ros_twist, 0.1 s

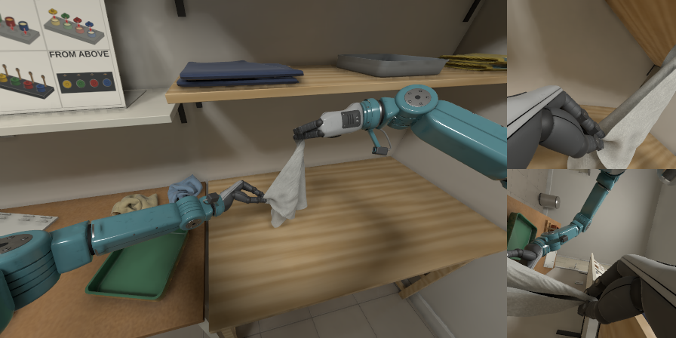R 513 -215 434, 72 49 -49, -42 87 26, 0, tips 16 42 125, 22 50 126, 7 46 124. L 503 -124 226, -27 -92 -28, -96 29 -2, 0, tips 12 -39 125, 21 -45 124, 4 -46 125. Base. Head -12 38. Camera 147 -18 631, 77 -16 -62, -21 -98 0

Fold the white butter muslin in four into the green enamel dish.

right_twist: {linear: {x: 0.018, y: -0.016, z: -0.030}, angular: {x: 0.27, y: 0.34, z: -0.37}}
right_gripper: {position: 0.001}
right_thumb: {thumb_x: 0.000, thumb_y: 0.000, thumb_z: 0.000}
right_index: {index_x: 0.000, index_y: 0.000, index_z: 0.000}
right_middle: {middle_x: 0.000, middle_y: 0.000, middle_z: 0.000}
left_twist: {linear: {x: 0.017, y: 0.048, z: 0.017}, angular: {x: 0.25, y: -0.10, z: 0.08}}
left_gripper: {position: 0.000}
left_thumb: {thumb_x: 0.000, thumb_y: 0.000, thumb_z: 0.000}
left_index: {index_x: 0.000, index_y: 0.000, index_z: 0.000}
left_middle: {middle_x: 0.000, middle_y: 0.000, middle_z: 0.000}
cmd_vel: {linear: {x: 0.000, y: 0.000}, angular: {z: 0.00}}
head: {pan: 0.00, tilt: 0.00}
